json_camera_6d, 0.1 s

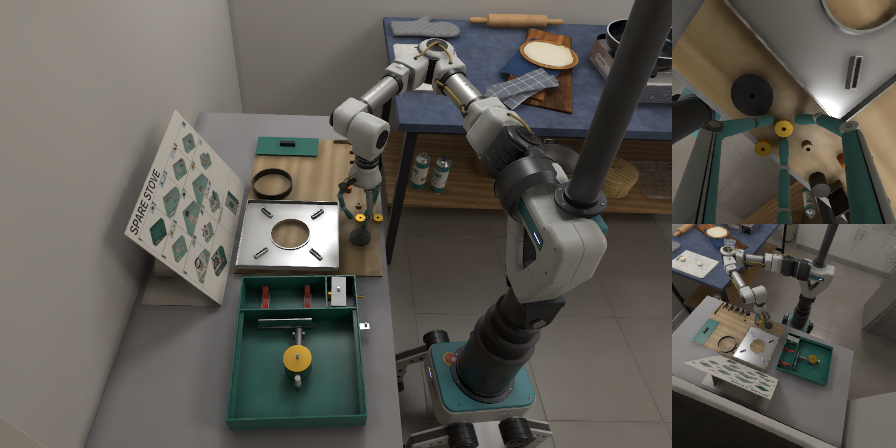R 68 -18 1277, -3 66 75, -27 -73 63, 39, tips 0 -26 199, 22 13 200, -23 13 200. Base. Camera 963, 4 -66 -75
{"arm": {"position": [0.068, -0.018, 1.277], "rotation": [-0.963, 0.179, -0.202, -0.268, -0.728, 0.631], "gripper": 0.039, "thumb": [0.000, -0.026, 0.199], "index": [0.022, 0.013, 0.200], "middle": [-0.023, 0.013, 0.200]}, "base": [0.000, 0.000, 0.000]}

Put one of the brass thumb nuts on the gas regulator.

{"arm": {"position": [0.068, -0.018, 1.276], "rotation": [-0.963, 0.178, -0.203, -0.268, -0.728, 0.632], "gripper": 0.028, "thumb": [0.000, -0.021, 0.199], "index": [0.017, 0.010, 0.200], "middle": [-0.017, 0.010, 0.200]}, "base": [0.000, 0.000, 0.000]}
